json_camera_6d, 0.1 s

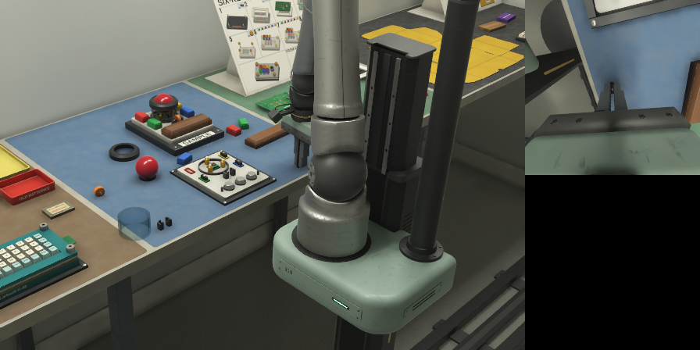R 95 -36 1795, -3 86 50, -63 -41 66, 6. Base. Camera 883, 3 -86 -50
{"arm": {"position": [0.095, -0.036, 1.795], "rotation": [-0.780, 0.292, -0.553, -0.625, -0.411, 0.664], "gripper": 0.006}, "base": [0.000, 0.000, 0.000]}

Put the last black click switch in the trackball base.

{"arm": {"position": [0.095, -0.037, 1.793], "rotation": [-0.781, 0.292, -0.552, -0.623, -0.411, 0.665], "gripper": 0.006}, "base": [0.000, 0.000, 0.000]}
